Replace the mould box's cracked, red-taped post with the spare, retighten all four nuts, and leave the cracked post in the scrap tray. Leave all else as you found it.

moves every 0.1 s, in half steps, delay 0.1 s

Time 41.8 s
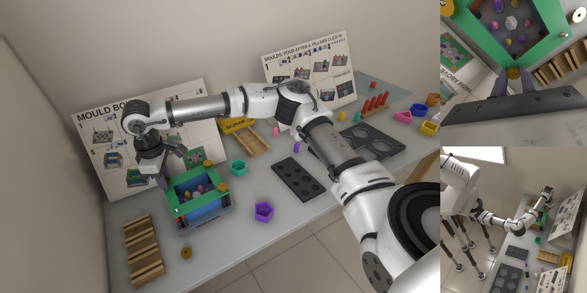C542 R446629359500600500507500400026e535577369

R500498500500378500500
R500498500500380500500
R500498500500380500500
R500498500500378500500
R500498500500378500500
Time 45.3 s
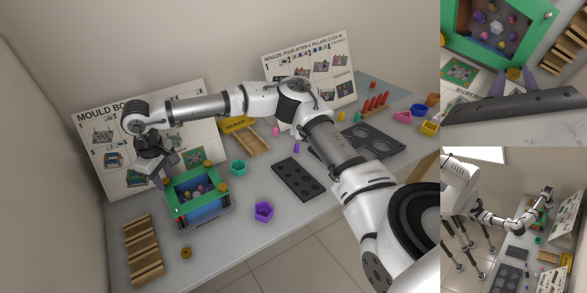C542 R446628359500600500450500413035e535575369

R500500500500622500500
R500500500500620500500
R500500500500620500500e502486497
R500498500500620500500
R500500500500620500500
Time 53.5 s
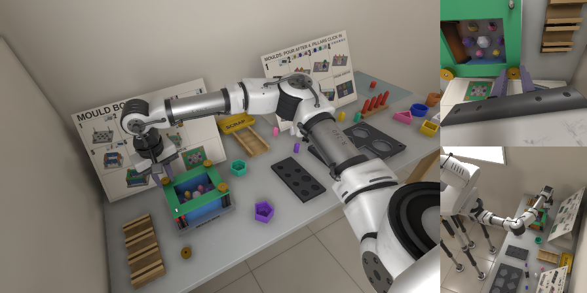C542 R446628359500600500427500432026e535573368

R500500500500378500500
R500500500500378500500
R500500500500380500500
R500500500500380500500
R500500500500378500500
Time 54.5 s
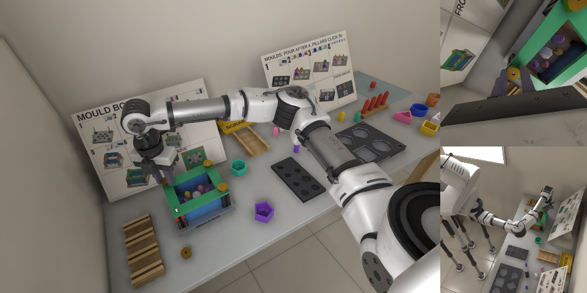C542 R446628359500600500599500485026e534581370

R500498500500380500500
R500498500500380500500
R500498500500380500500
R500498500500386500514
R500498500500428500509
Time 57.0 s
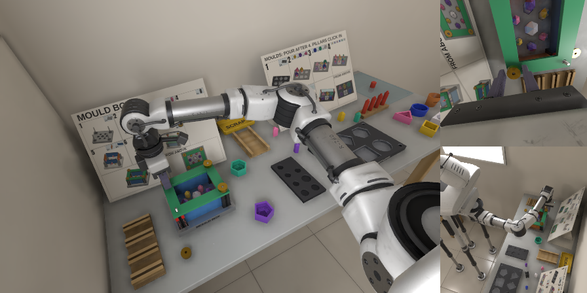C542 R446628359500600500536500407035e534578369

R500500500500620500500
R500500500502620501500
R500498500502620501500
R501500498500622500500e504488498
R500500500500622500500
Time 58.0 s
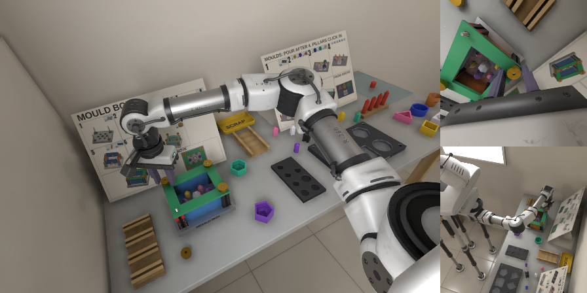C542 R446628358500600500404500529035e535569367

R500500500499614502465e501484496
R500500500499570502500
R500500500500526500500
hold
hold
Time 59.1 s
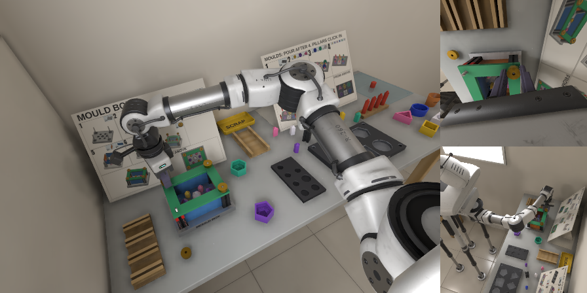C542 R446628359500600500441500581026e535565366

R500500500500384500500
R500500500500380500500
R500500500500378500500
R500500500500378500500
R500500500500380500500
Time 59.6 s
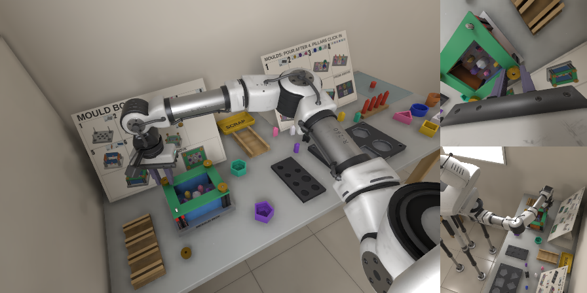C542 R446628358500600500400500492026e535570368

R500500500500380500500
R500500500500380500500
R500500500500378500500
R500500500500378500500
R500500500500380500500e498522503
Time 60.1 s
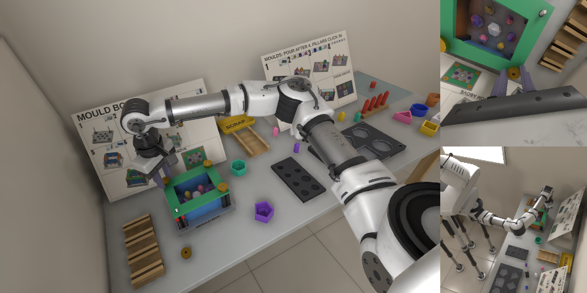C542 R446628359500600500464500407026e535575369

R500500500500380500500
R500500500500378500500
R500500500500378500500
R500500500500380500500
R500498500500380500500
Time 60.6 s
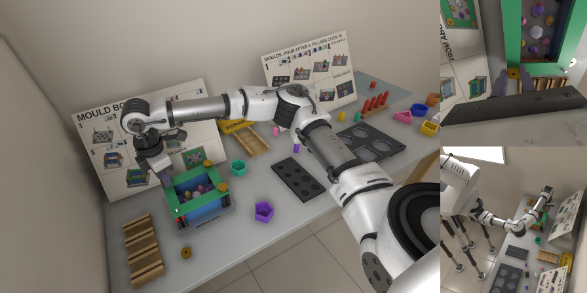C542 R446628359500600500568500427026e534579369

R500498500500380500500
R500498500500378500500
R500498500500378500500
R500498500500380500500
R500498500500380500500
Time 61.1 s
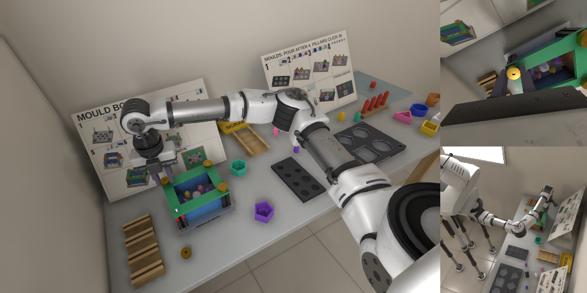C542 R446628359500600500595500530026e534582370

R500498500500378500500
R500498500500386500515
R500498500500430500509
R500498500500474500500
hold
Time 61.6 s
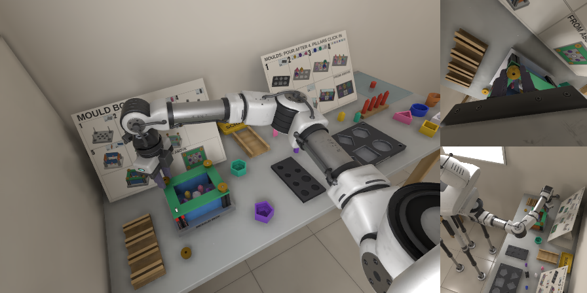C542 R446628359500600500529500596026e533583370

hold
hold
hold
hold
R501502498500548500500
R500502500500596500500e504502501
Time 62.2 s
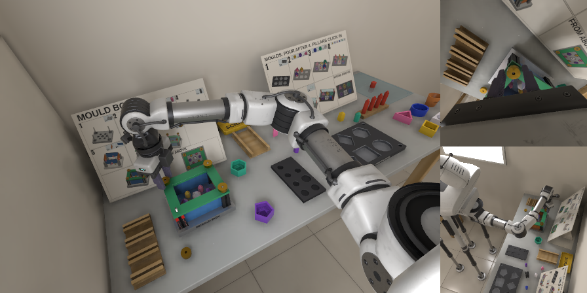C542 R446627359500600500527500596035e533583370

R502500501500614500500
R500500500500614500500
R500500500500616500500
R500500500500616500500
R500500500500614500500
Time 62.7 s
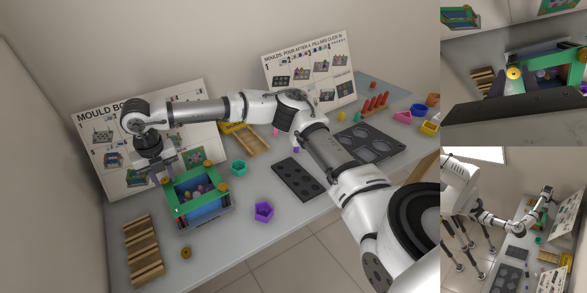C542 R446628358500600500595500530035e534582370

R500500500500614500500
R500500500500616500500e503494500
R500500500500616500500
R500500500502616501500
R500500500502614501500
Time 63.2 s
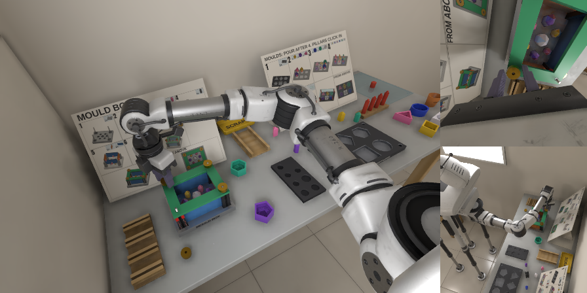C542 R446628358501600500572499431035e534579369

R500500500499614502500
R500500500499616502500e503494500
R500500500500616500500
R500500500500614500500
R500500500500614500500
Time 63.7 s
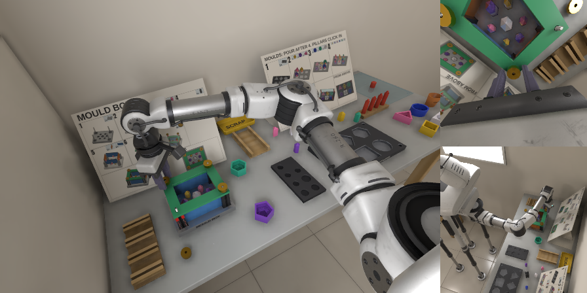C542 R446628359500600500474500404035e535576369

R500500500500616500500
R500500500500616500500
R500500500500614500500
R500500500500614500500
R500500500500608500465e500488497
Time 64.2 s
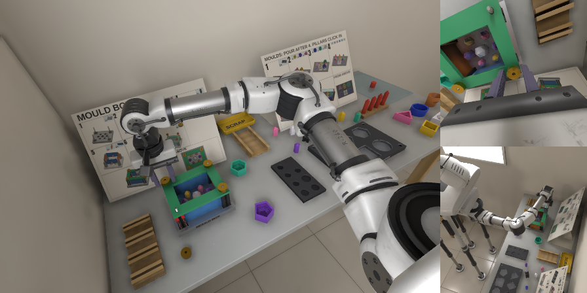C542 R446628359500600500403500476035e535571368

R500500500500568500500
R500502500500524500500
R500500500500504500500
hold
hold
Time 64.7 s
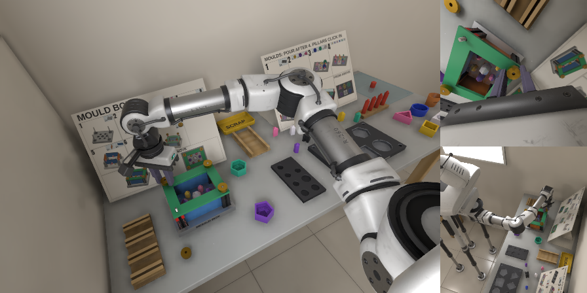C542 R446628359500600500404500528027e535569368

R500500500500492500500
R500500500500452500500
R500500500500410500500
R500500500500390500500
R500500500500386500500
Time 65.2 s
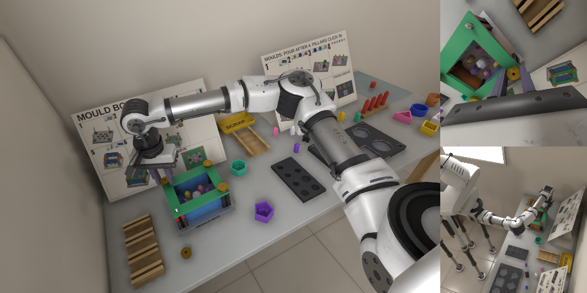C542 R446628359500600500400500494026e535571368

R500500500500384500500
R500500500500384500500
R500498500500384500500
R500498500500384500500
R500498500500384500500
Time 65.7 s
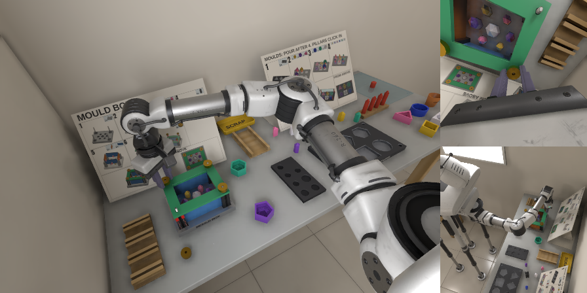C542 R446628359500600500457500410026e535575369

R500498500500386500500
R500498500500386500500
R500498500500384500500
R500498500500384500500
R500498500500384500500
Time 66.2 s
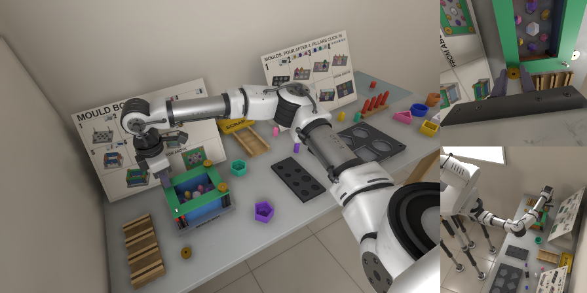C542 R446628359500600500559500419026e534579369

R500498500500384500500
R500498500502386501500e499514502
R500498500502386501500
R500498500500384500500
R500496500500384500500
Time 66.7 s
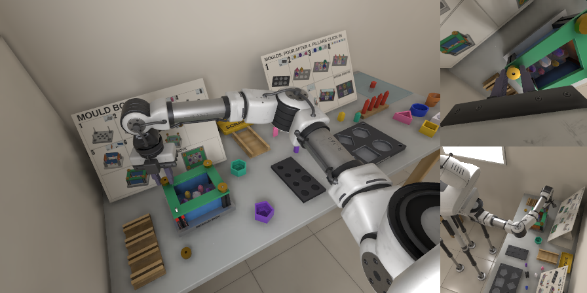C542 R446628358500600500599500513026e534582370

R500494500500384500500
R500494500500386500500
R500496500500394500500
R500496500500432500500
R500498500500474500500
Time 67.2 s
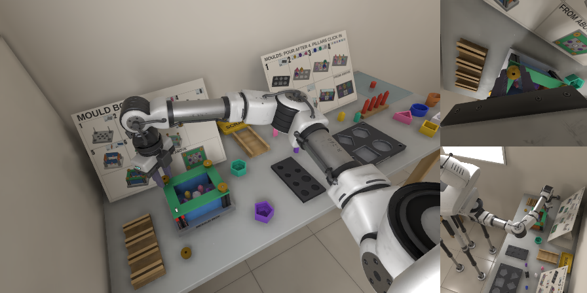C542 R446627359500600500538500592026e533583370

hold
hold
R500488500500504500500
R501472498500510500500
R507458491500518500500e508458496
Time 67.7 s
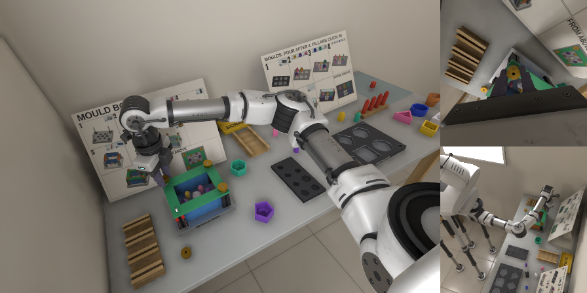C542 R446625359500600500528500596026e533583370

R516452480500528500500e512444494
R533464458500540500500
R552482434500550500500
R567492418500558500500
R576494404498566499500
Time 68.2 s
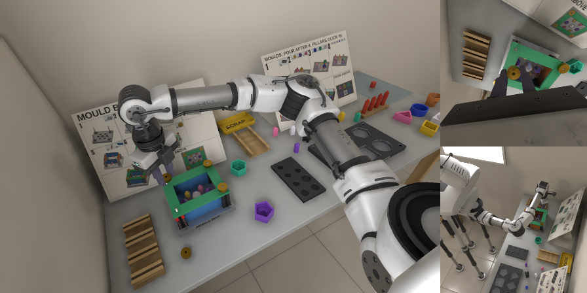C542 R453616350499600500556500583026e539573369

R578500401498572499500
R574510406498574499500
R559536425498574499500e524494501
R542562447498572499500e511516506
R524576470497562500500
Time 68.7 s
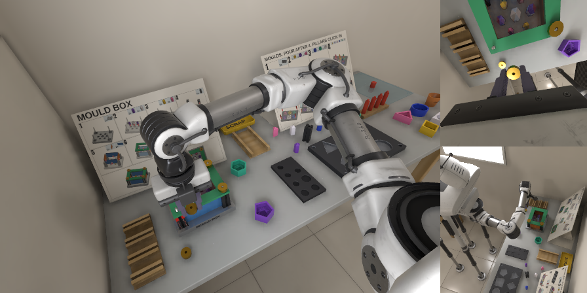C542 R471619326500600501595500532026e549567369

R509574489499550502500
R502556497500532500500
R500542500500516500500
R500550500
R500562500
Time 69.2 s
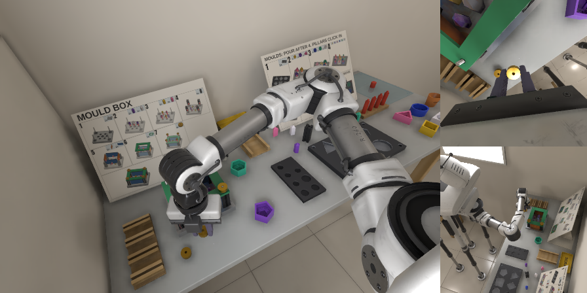C542 R474636322500600500600500493026e549572371

R500558500
R500546500
R500534500
R500524500
R500512500
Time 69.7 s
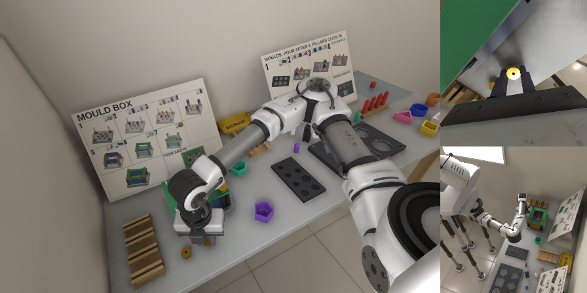C542 R474649322500600500600500493026e548578372

R500504500
hold
hold
R500504500500500500519
hold
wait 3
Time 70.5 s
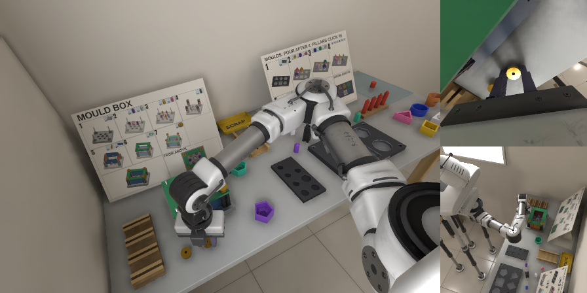C542 R474651322500600500600500493036e547579372

hold
R500492500
R500480500
R500460500
R500438500
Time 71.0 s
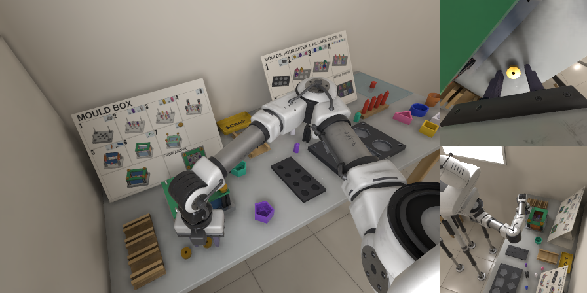C542 R474649322500600500600500493045e548578372

R500432500
R500442500
R500456500500512500500
R500464500500530500500
R500458500500556500500
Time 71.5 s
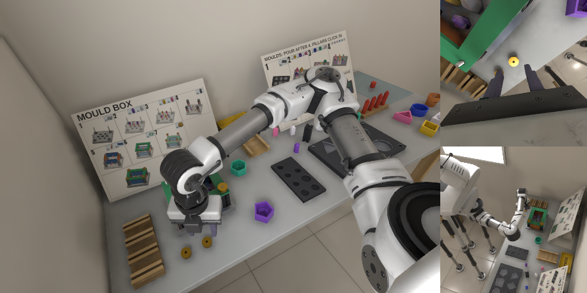C542 R474634322500600500599500490045e550570370

R499444502500584500500
R499436507500604500500e510466490
R502438514498612499500e513478493
R502450527498614499500e516496500
R502460537500616500500e521488496
